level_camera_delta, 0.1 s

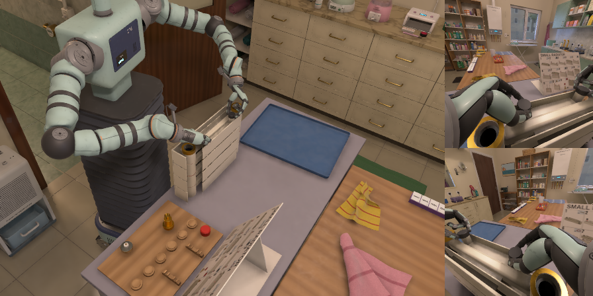R -30 871 953, 36 68 64, 87 1 -49, 10, tips 11 24 104, 12 57 105, 6 37 56. L 73 872 1096, -42 67 -61, -83 0 56, 11, tips 14 -22 104, 15 -55 105, 6 -36 57. Base. Camera 1968, 3 69 72, 100 -4 0

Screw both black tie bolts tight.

R500500500500520499490t505526490i505473488m500500499 L501499500500519499489t502474490i503525489m500500498 B500500500
